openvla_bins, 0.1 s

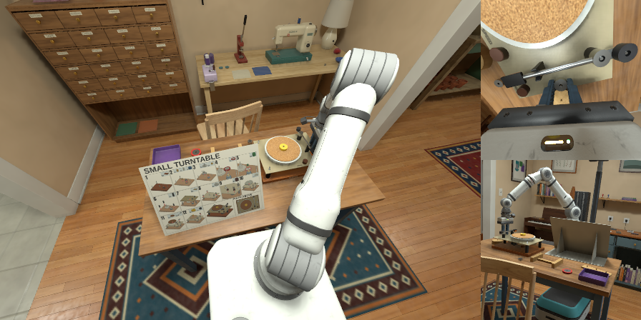R 361 -79 884, 0 62 78, -6 -78 62, 24. Base. Head -11 51. Camera 1546, 0 -62 -78

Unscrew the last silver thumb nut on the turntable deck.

128 128 128 128 127 128 33 128 128 128 128 128
